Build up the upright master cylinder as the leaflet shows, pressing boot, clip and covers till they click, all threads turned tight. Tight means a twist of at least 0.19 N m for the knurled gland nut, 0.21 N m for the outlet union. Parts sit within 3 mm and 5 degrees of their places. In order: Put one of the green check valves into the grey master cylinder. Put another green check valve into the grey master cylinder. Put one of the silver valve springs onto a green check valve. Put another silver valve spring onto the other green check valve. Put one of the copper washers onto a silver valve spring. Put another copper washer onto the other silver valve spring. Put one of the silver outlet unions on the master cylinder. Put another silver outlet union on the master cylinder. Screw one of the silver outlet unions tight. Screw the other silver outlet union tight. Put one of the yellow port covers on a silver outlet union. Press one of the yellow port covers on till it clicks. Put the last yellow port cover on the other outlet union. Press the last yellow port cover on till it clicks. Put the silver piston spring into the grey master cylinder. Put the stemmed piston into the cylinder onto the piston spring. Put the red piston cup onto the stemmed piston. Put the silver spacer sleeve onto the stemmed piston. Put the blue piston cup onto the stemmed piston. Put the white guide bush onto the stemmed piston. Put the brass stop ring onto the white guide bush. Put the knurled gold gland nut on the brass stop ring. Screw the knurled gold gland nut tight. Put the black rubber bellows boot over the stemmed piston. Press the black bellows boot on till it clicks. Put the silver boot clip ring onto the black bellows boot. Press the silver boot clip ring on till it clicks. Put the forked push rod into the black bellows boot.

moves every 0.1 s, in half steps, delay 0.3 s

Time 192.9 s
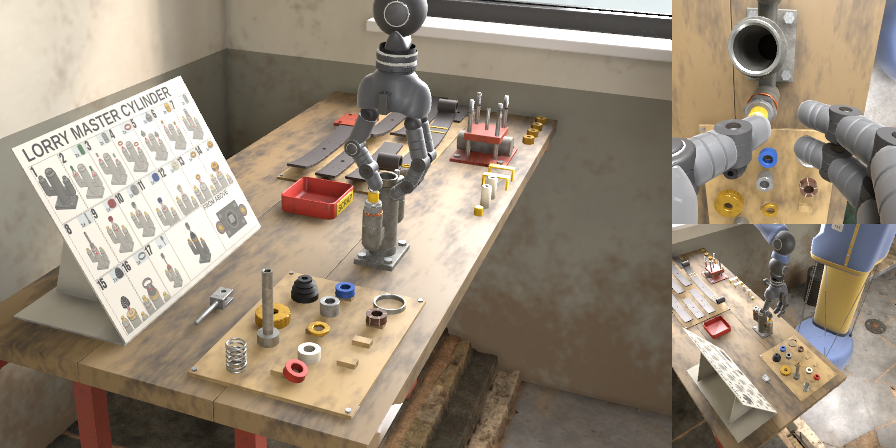C525 R523620549498600501591502459019t500478676i515519678m485519678e570495638

R504508499t500502502
R502500500
R500492500
R502492498
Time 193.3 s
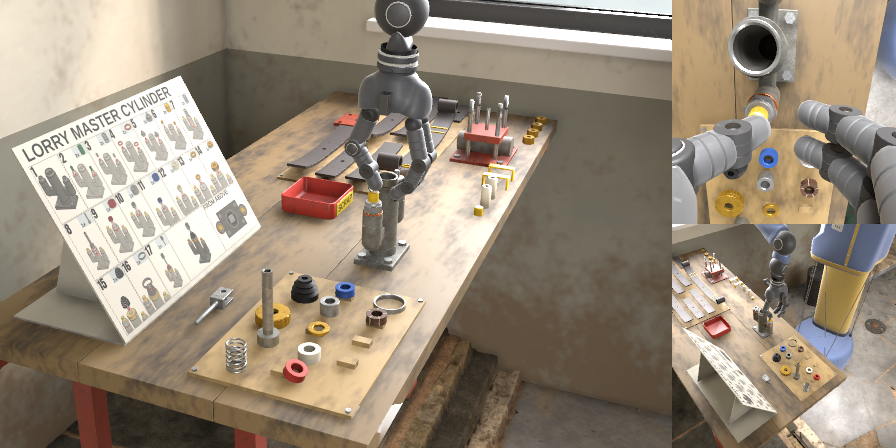C525 R523620549498600501591503459019t500478676i515519678m485519678e570495638

R502492498
Rt500499499
R502496498
R502492498t500497499i500502500m500502500
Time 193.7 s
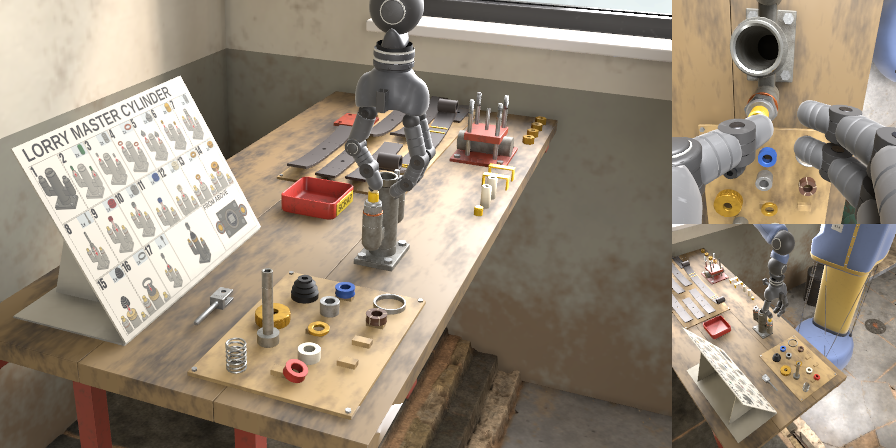C525 R523619550500600500591500459017t500480678i515519678m485519678e570495638

R502466500
R509440508m500502500e522468514
R529450531e534472538
R550480557500498500500e540492563
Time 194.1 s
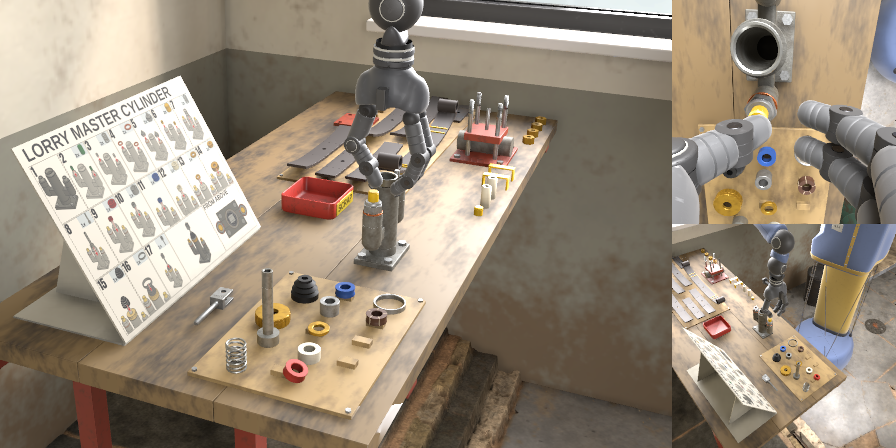C525 R523618550500600500591500459019t500478676i515520678m485520678e571495639

R562518571e540516577
R561542575e537530575
R561554573e537538575
R562554571e539538573
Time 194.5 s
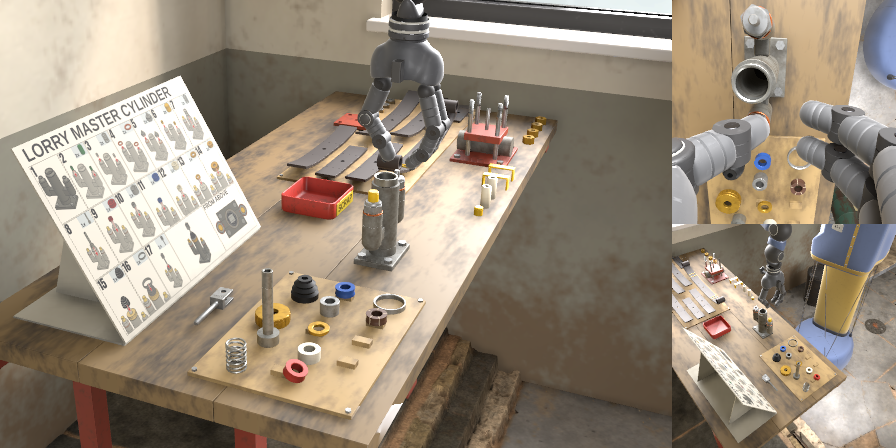C525 R530611558500600500592500460022t500477676i515521678m485521678e578490646

R564552569
R563552571
R563552573
R561552573500498500500e554542567
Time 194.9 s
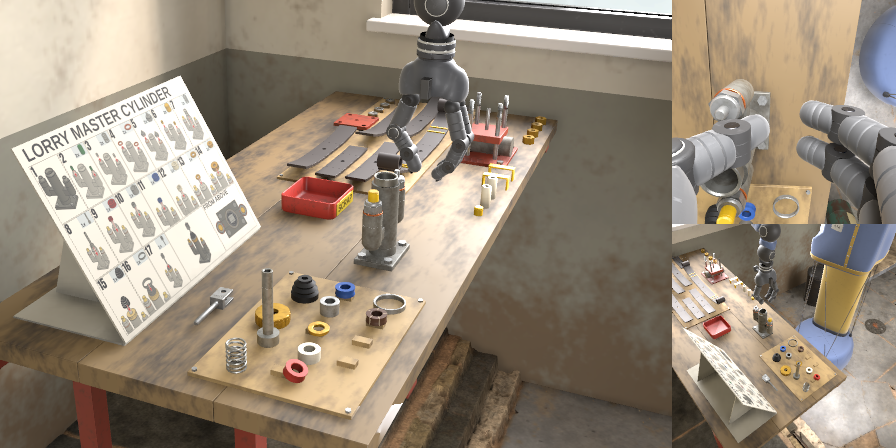C525 R543622574500600500592500460022t500477676i515521678m485521678e586496662

R561552573
R560548568
R555544562
R548538554502500498500
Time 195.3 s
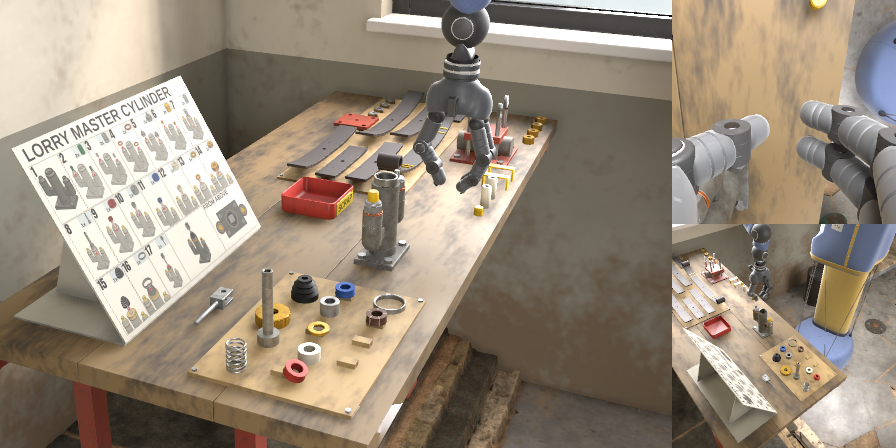C525 R556634590500600500592500461022t500477676i515521678m485521678e597505677

R538530541e537524532
R528520529
R516510515
hold
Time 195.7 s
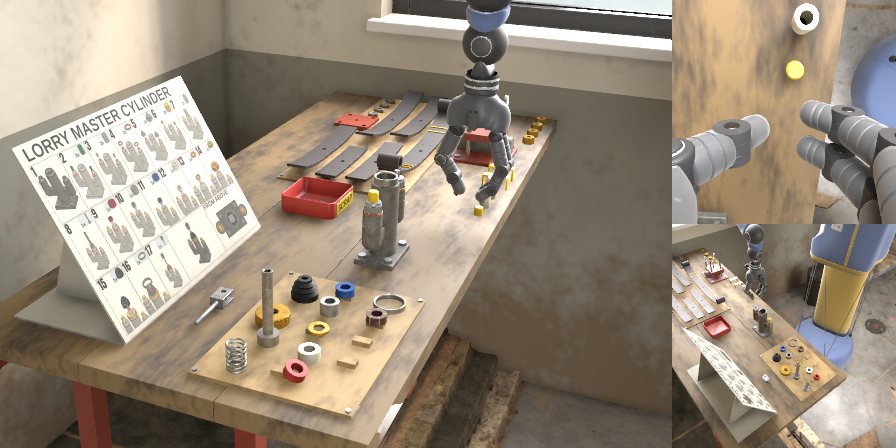C525 R566644603500600500592500461022t500477676i515521678m485521678e609513690

R502498498
hold
R502500500
R505510509
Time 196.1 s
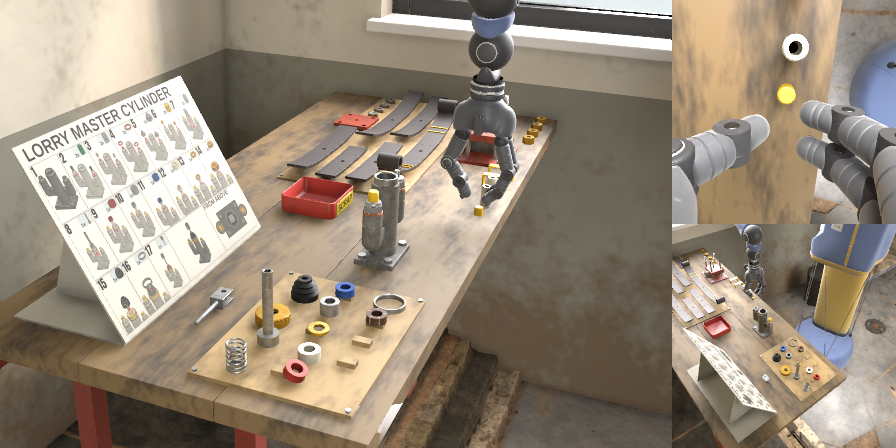C525 R569646606500600500592500461022t500477676i515521678m485521678e613515693

R509520518e521536522
R509528520e524552526
R507528517e519544519
R505524509
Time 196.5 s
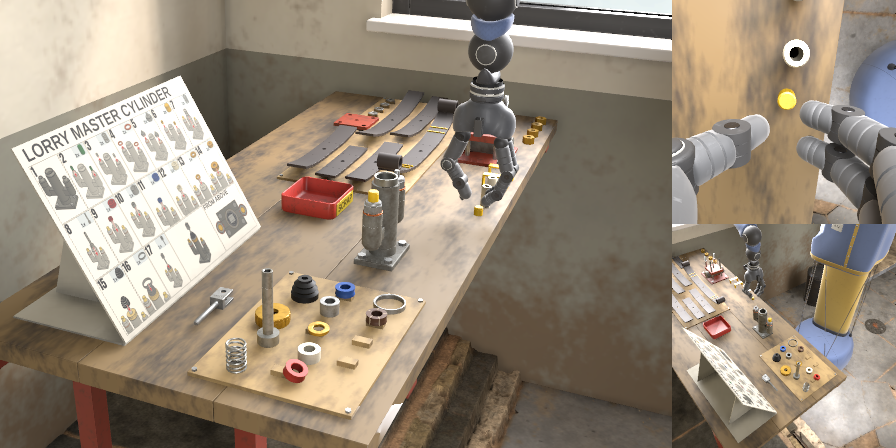C525 R569648608500600500592500461022t500477676i515521678m485521678e613516693

R502516500
R502510498
hold
hold
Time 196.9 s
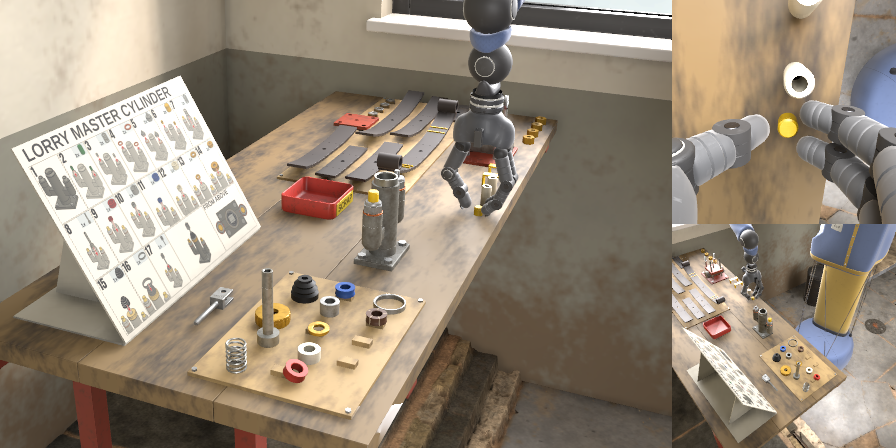C525 R570654611500600500592500460022t500477676i515521678m485521678e616524697

hold
Rt500504500i500496500m500495500
hold
R500496498t500504500i500496500m500494500
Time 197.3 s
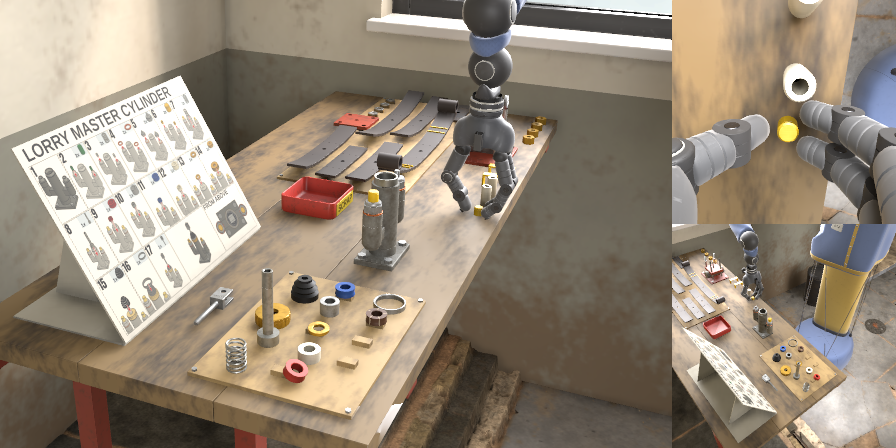C525 R570655611500600500592500460022t500477676i515521678m485521678e616525697

Rt500504500i500496500m500494500
Rt500504500i500496500m500494500
Rt500504500i500496500m500494499
Rt500499500i500496500m500499499
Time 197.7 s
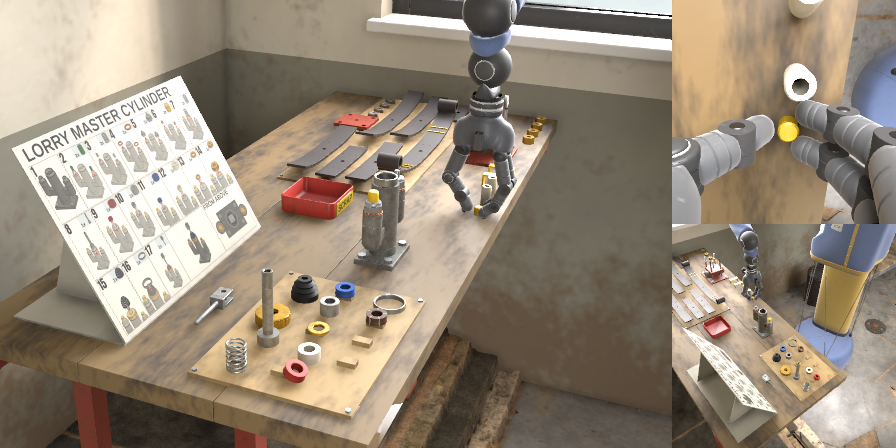C525 R570655611500600500592500460013t500481676i515517678m485516678e616525697

Rt500499500i500496500
Ri500495500
Ri500495500
Rt500501500i500500499
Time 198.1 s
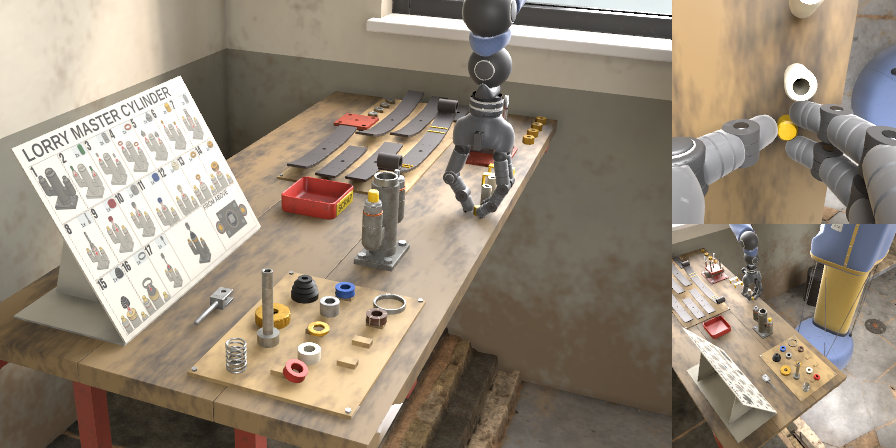C525 R570655611500600500592500460007t500483677i515513678m485513678e616525697

Rt500504499i500500499m500498500
hold
Ri500498500
Ri500497499m500498499
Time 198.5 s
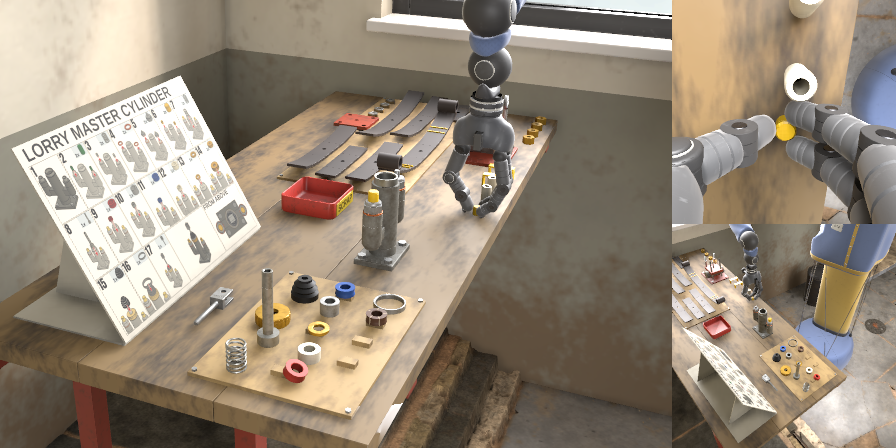C525 R570655611500600500592500460007t500482677i515510678m485513678e616525697

Rm500497499
hold
hold
hold
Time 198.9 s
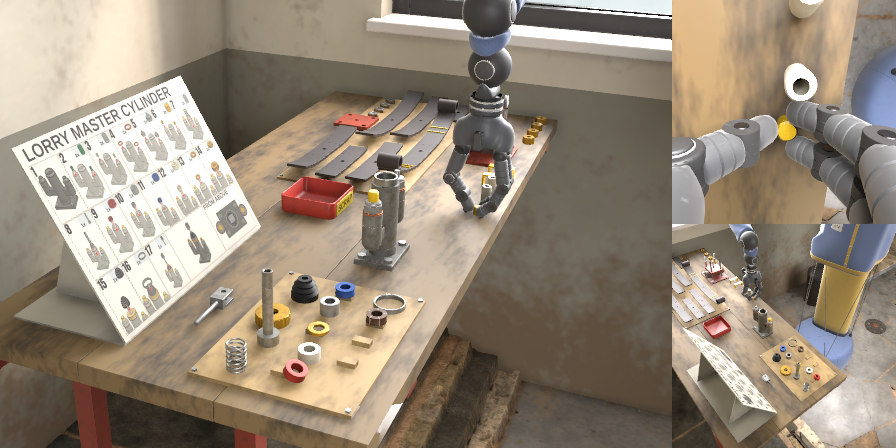C525 R570655611500600500592500460005t500484677i515511678m485512678e616525697

hold
R495476491
R484452483
R463438468
R445438453e455462464
R430438444e443452450
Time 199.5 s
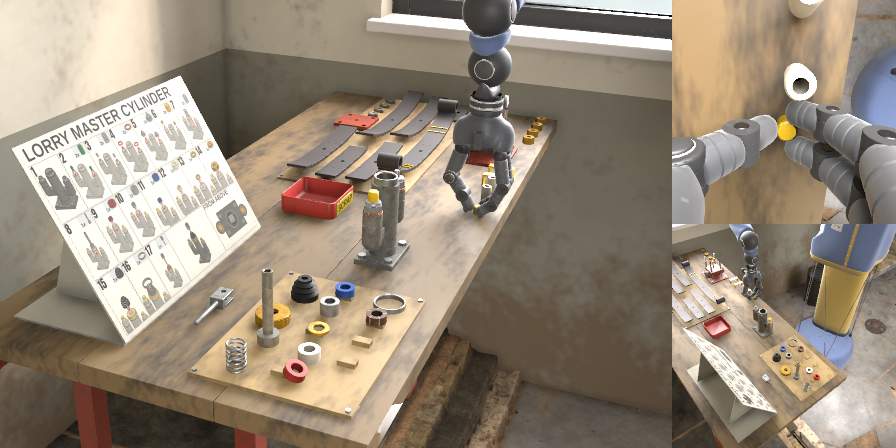C525 R570654611500600500592500460005t500484677i515511678m485512678e616524697

R426438442
R429438440500502500500
R429436440
R428438442
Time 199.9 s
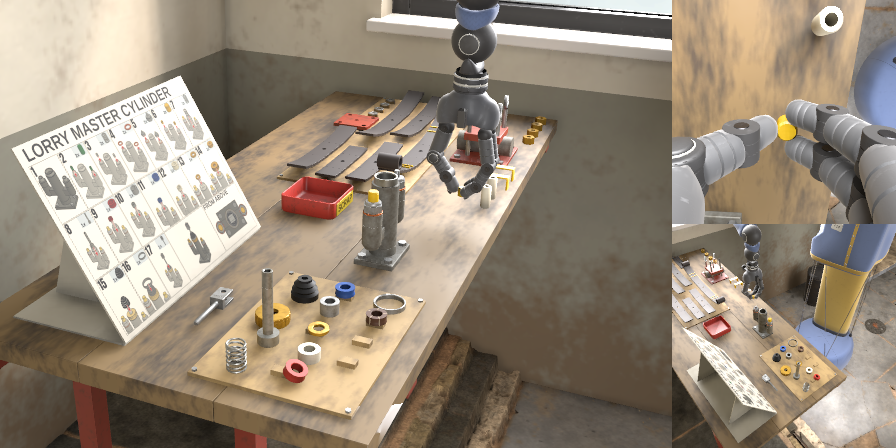C525 R557639601500600500592500461005t500484677i515511678m485512678e604513686

R428440442e454462444
R436444445
R445454453
R457474463500502502500
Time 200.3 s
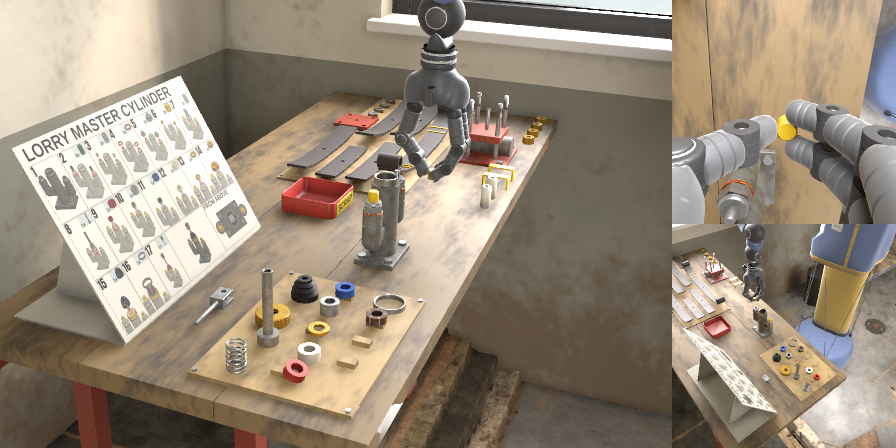C525 R543628590501600500592499460005t500484677i515511678m485512678e595507677

R470490473
R486498486
hold
R502498498
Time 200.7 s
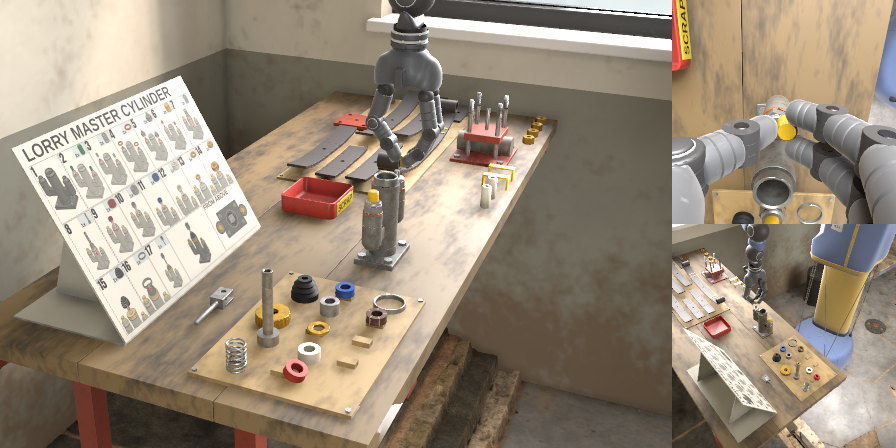C525 R531619580501600500591499460005t500484677i515511678m485512678e587501666

hold
hold
R500500498
R498504498
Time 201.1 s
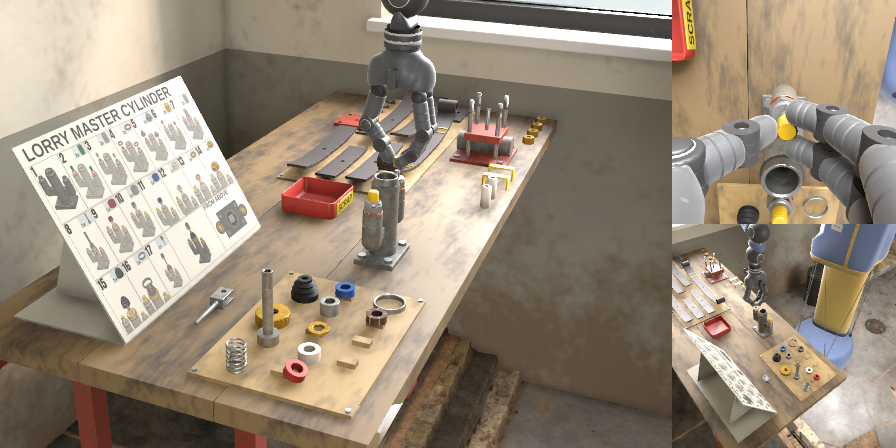C525 R529619579500600500591500459005t500484677i515511678m485512678e586501664

R501504496
R503502496
R502502498
R502502498
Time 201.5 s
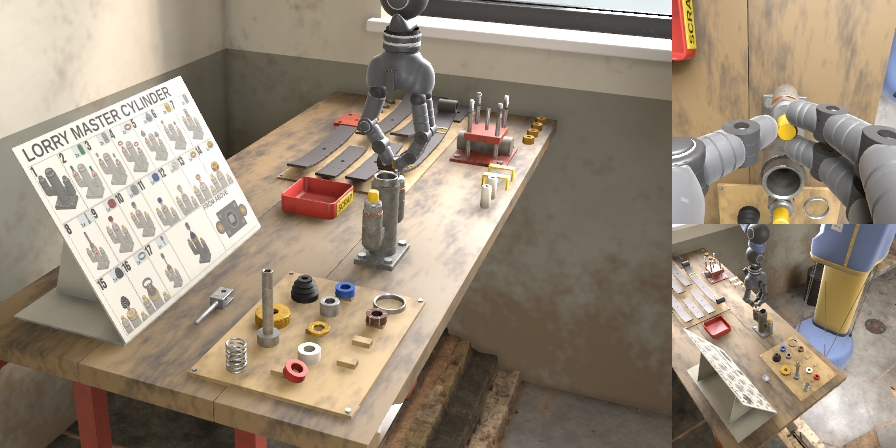C525 R528620579500600500591500459005t500484677i515511678m485512678e585501664

R502502498
R502504498
R502506498
R502506498
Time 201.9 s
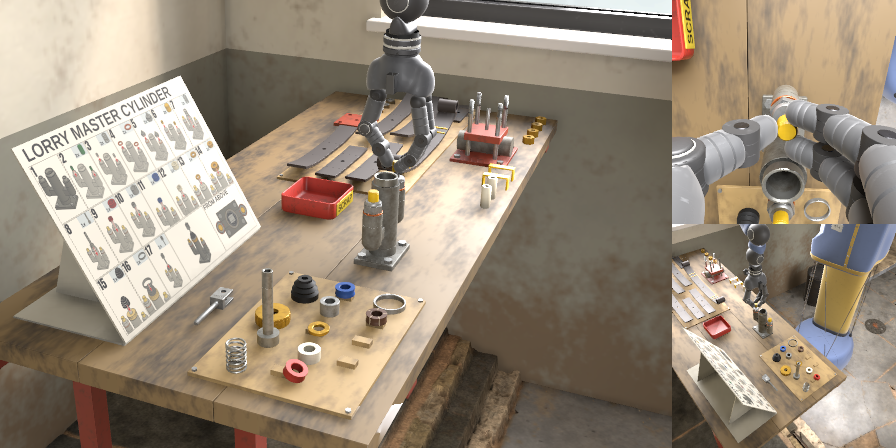C525 R528621579500600500591500459005t500484677i515511678m485512678e585502664

R502506498
R502506498
hold
hold
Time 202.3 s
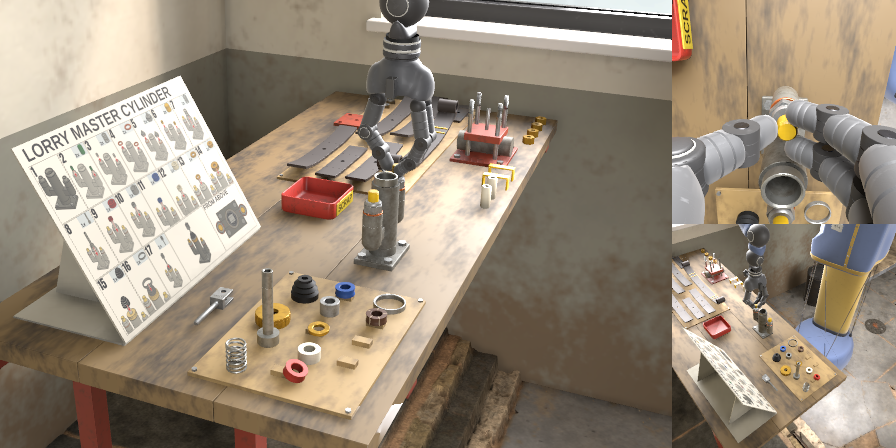C525 R528623579500600500591500459005t500484677i515511678m485512678e585503664

hold
Ri500499500
Rt500501500m500499500
Rt500499500i500501500m500501500
Rt500498500i500502500m500502500
Rt500496500i500504500m500504500
Rt500495500i500505500m500505500
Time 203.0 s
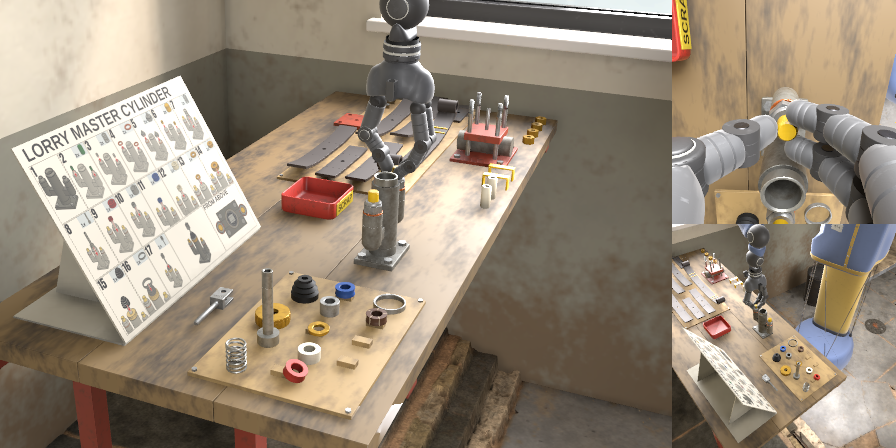C525 R528624579500600500591500459005t500483677i515511678m485512678e584504664

Rt500497500i500507500m500506500
Rt500499500
hold
hold
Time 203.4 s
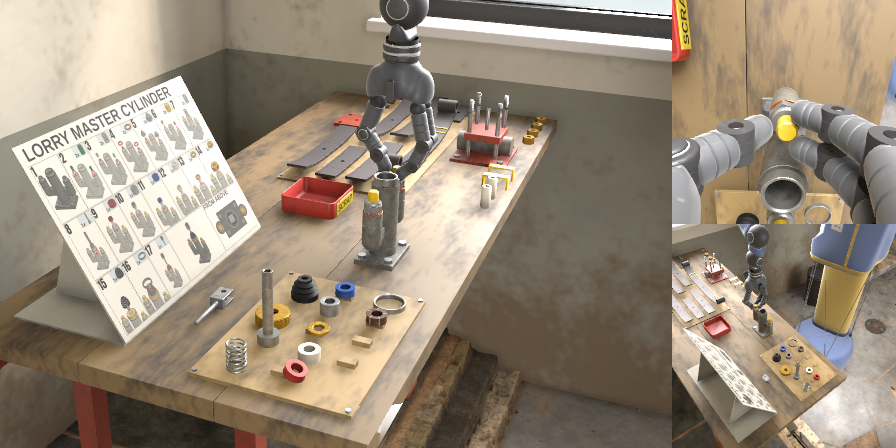C525 R528624579500600500591500459014t500479677i515515678m485516678e584504664

hold
R503482496e502490498
R505470497
R516472490
R527484486
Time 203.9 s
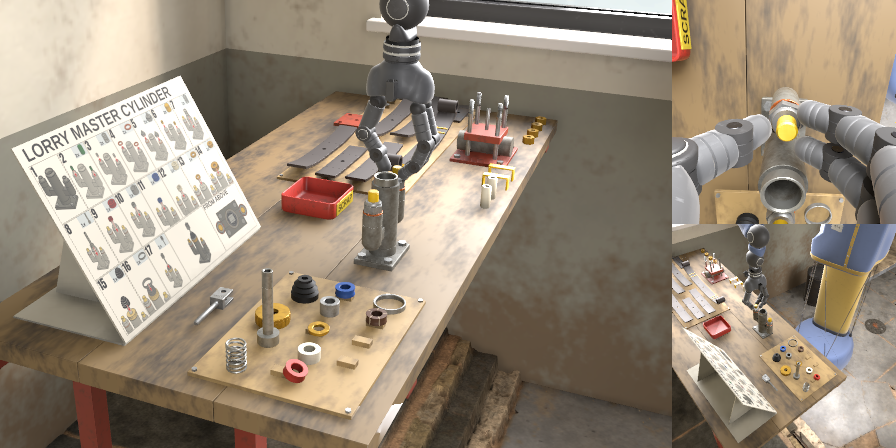C525 R528624579500600500591500459018t500479677i515519678m485519678e584504664

R529494486
R524502490
R515508492
R507510493
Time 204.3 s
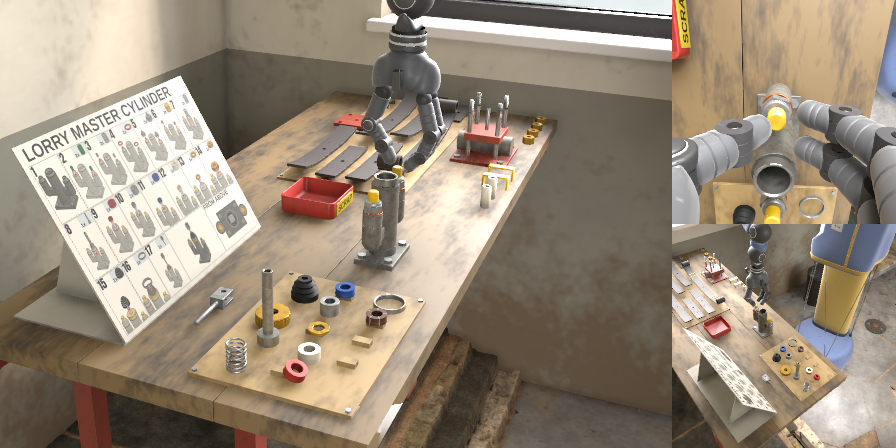C525 R531619577500600500591500459018t500479677i515519678m485519678e586501664

R507514495t500501500
R507518495t500502500
R509522495
R509526493t500503500
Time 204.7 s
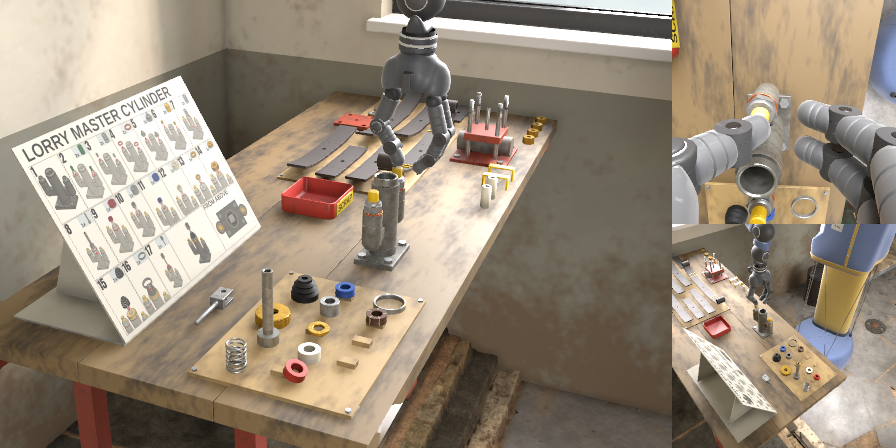C525 R534620576499600500591501459019t500478677i515519678m485519678e586501665

R509528495
R507526495t500504500
R507518497t500505500
R505508497e500506502
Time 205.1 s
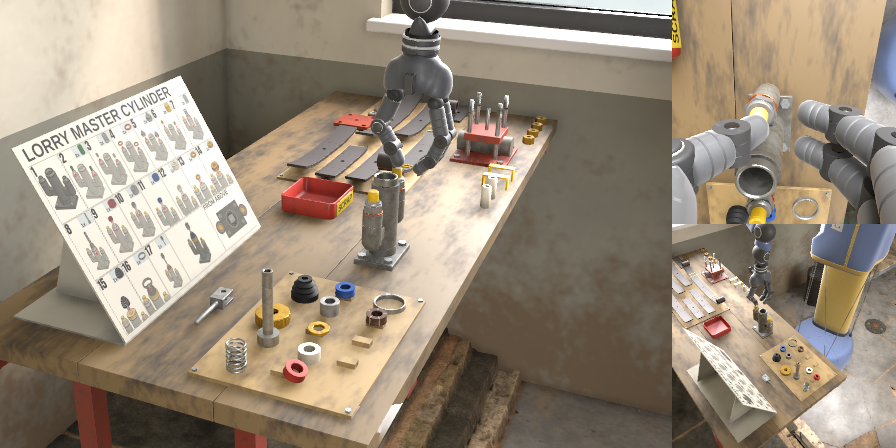C525 R534620576497600501591503459020t500477676i515519678m485519678e585501664

R502500498t500505501
R500492498t500505500
R503490496
Rt500501500
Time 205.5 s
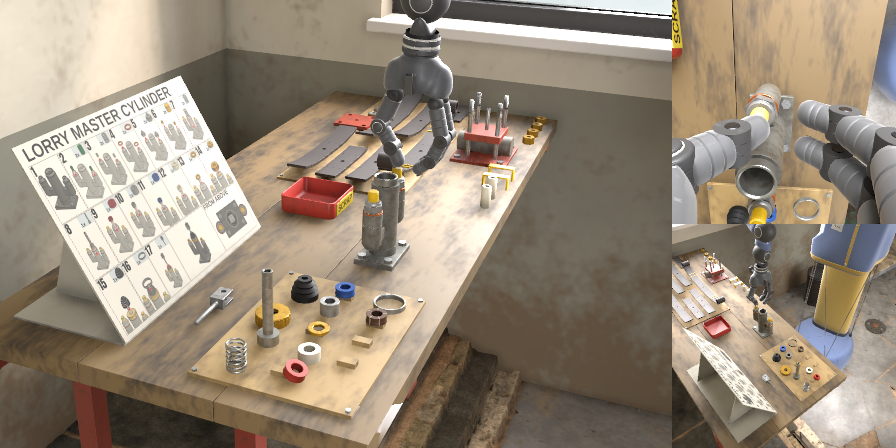C525 R534620576498600501591503459019t500478676i515519678m485519678e585501664

Rt500498500
Rt500497500
R501494496t500495500i500503500m500503500
R491478482t500491500i500508500m500508500e495480483
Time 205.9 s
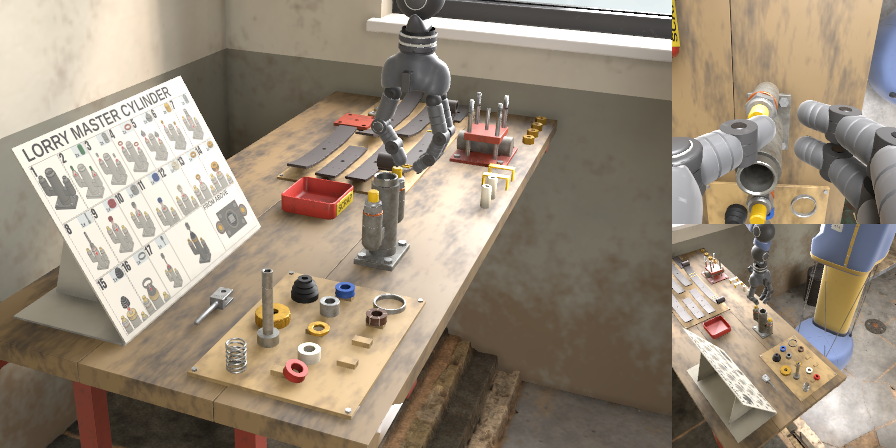C525 R534619576500600500591500459015t500482677i515519678m485519678e586500664

R478462462i500507500m500507500e487448455
R462472437e468454432
R451490417
R444506410
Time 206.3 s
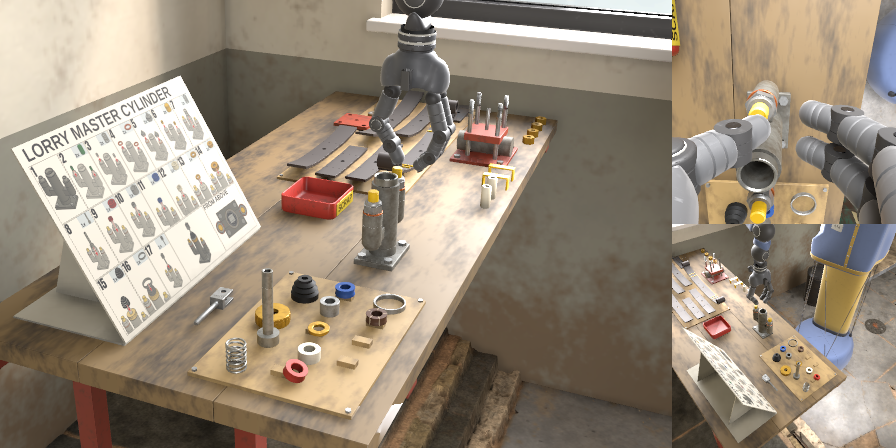C525 R533618575500600500591500459024t500476677i515522678m485522678e585499663

R442508410
R444510410500498502500e447510412
R444508408e450510409
R444506406e454516411
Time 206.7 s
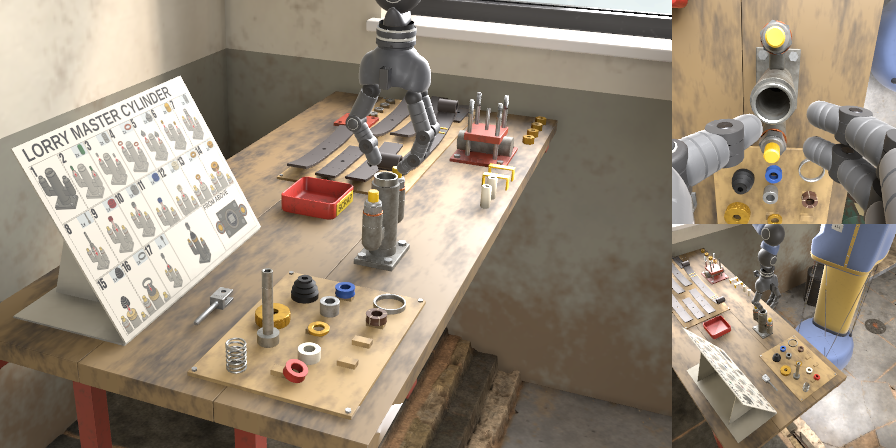C525 R523615559501600500591499459033t500471677i515527678m485527678e576493646

R444506408e456520408
R444510410e460520406
R444510410e463522403
R444508410e467522402
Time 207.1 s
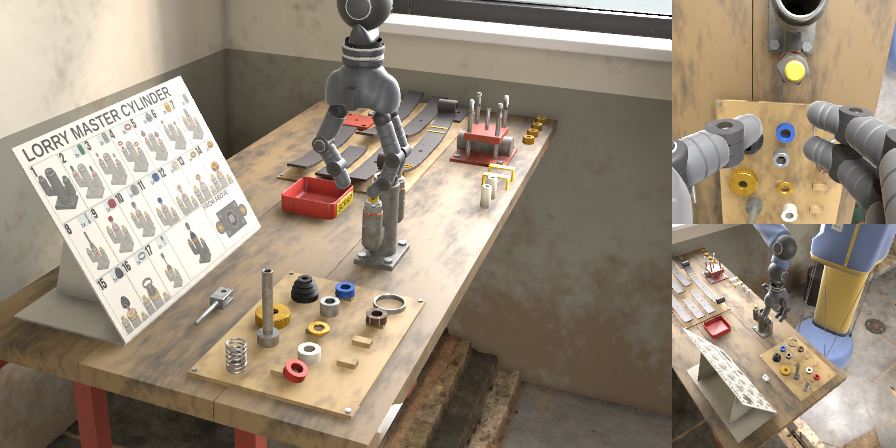C525 R510617540501600500592499460033t500471677i515527678m485527678e565495626

R444508408
R444508408
R444508408
R446508410
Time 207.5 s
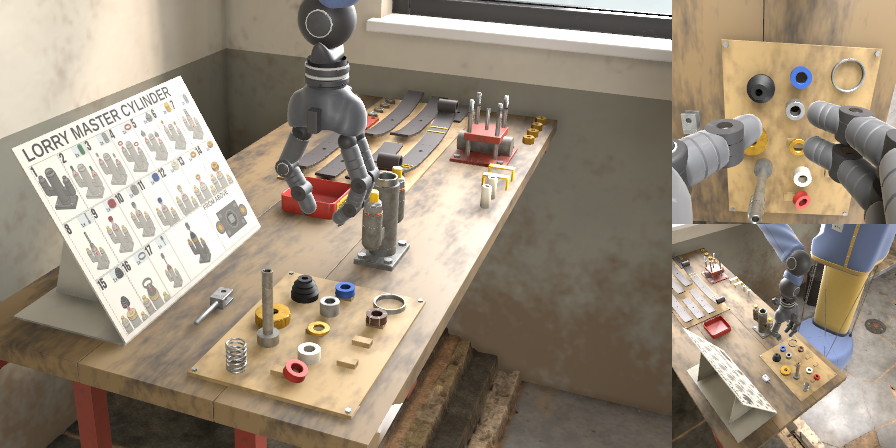C525 R497619521501600500592499460033t500471677i515527678m485527678e557498605

R444508410
R444508410e494534375
R444510408
R447518412
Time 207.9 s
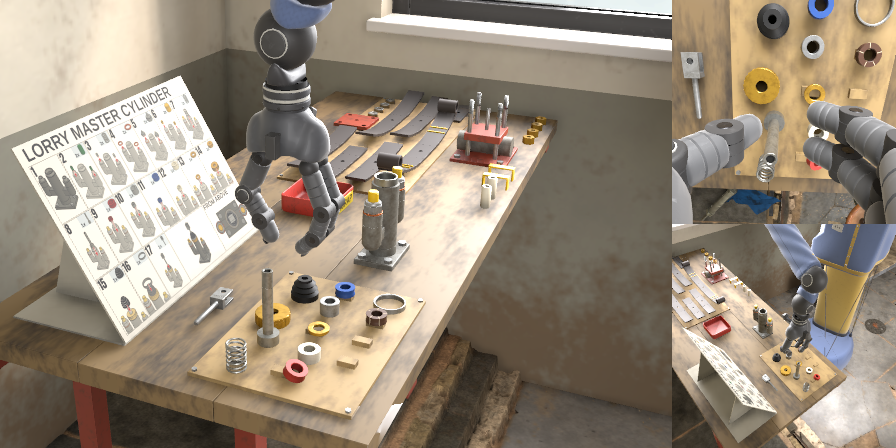C525 R485622502501600500592499460033t500471677i515527678m485527678e552504582

R454532422
R468550446500498502500
R482560471
R493556491
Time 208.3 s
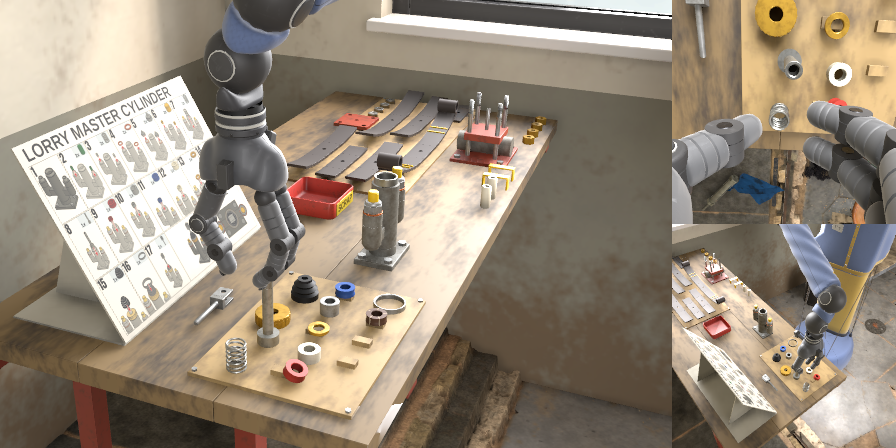C525 R472625483501600500592499460033t500471677i515527678m485527678e552512554

R500544500
R502522500
R504506501
hold
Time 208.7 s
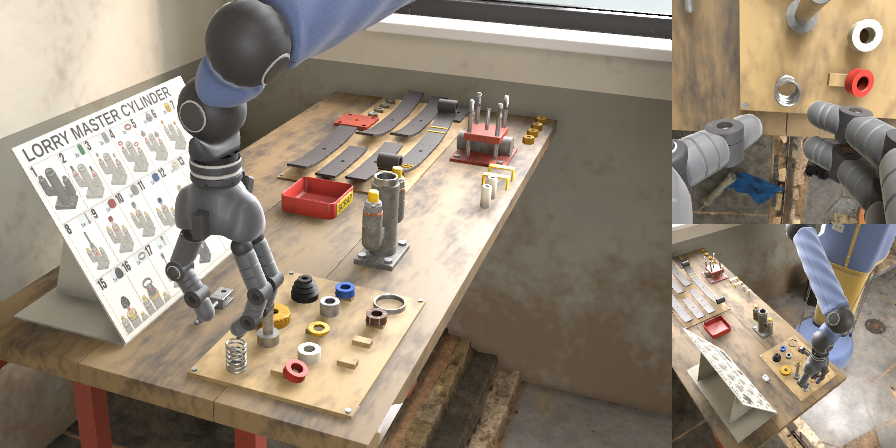C525 R467637475501600501592499461033t500471677i515527678m485527678e553524540

hold
hold
hold
R504498503
